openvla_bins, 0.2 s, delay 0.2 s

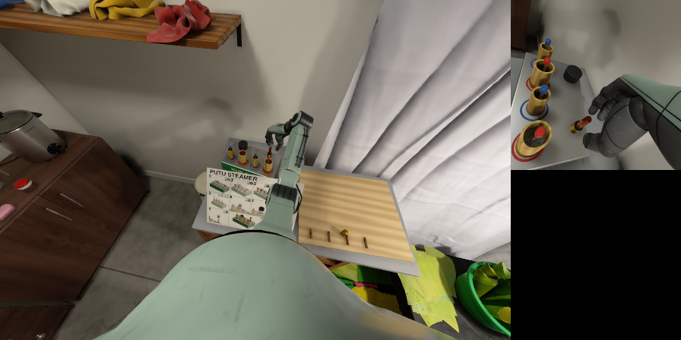R 102 -135 951, -2 59 81, -57 -67 48, 35, tips 19 28 148, 31 82 150, 8 83 150, -13 48 77. Base. Camera 1648, 2 -60 -80

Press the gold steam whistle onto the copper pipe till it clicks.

153 151 110 128 137 138 78 128 128 128 128 128 128 128 128 128 128 128 129 128 128 128
